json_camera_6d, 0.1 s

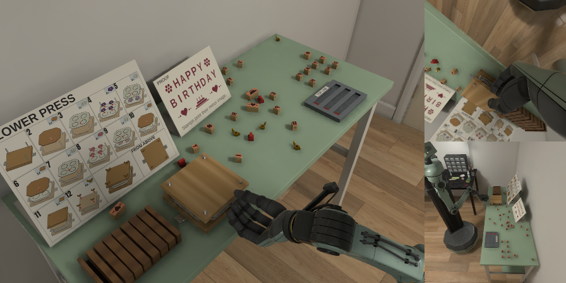R 68 140 922, -74 -44 51, 4 72 69, 16, tips 19 38 149, 28 74 149, 5 74 150, -17 75 145. Base. Camera 823, -1 -72 -69
{"arm": {"position": [0.068, 0.140, 0.922], "rotation": [0.673, -0.533, 0.513, 0.042, 0.720, 0.693], "gripper": 0.016, "thumb": [0.019, 0.038, 0.149], "index": [0.028, 0.074, 0.149], "middle": [0.005, 0.074, 0.150], "ring": [-0.017, 0.075, 0.145]}, "base": [0.000, 0.000, 0.000]}

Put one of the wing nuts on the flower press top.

{"arm": {"position": [0.072, 0.132, 0.910], "rotation": [0.673, -0.528, 0.518, 0.041, 0.726, 0.687], "gripper": 0.017, "thumb": [0.019, 0.038, 0.149], "index": [0.028, 0.074, 0.150], "middle": [0.005, 0.074, 0.150], "ring": [-0.016, 0.075, 0.145]}, "base": [0.000, 0.000, 0.000]}
